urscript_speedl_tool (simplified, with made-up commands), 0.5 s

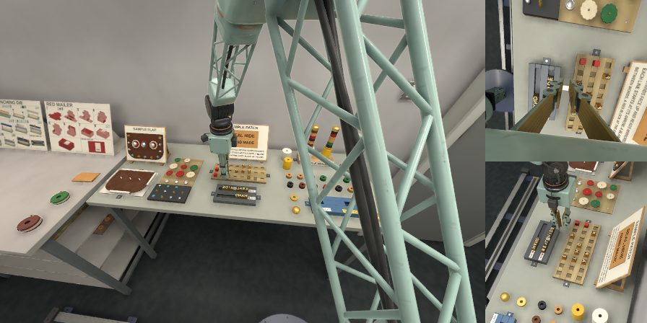R -85 575 591, -1 100 2, 11 -1 99, 16. Camera 660, 0 65 76, 100 0 0

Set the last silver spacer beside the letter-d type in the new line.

speedl(in_tool([-0.072, -0.155, 0.009, 0.00, 0.00, 0.00]), a=5)
rq_move(234)
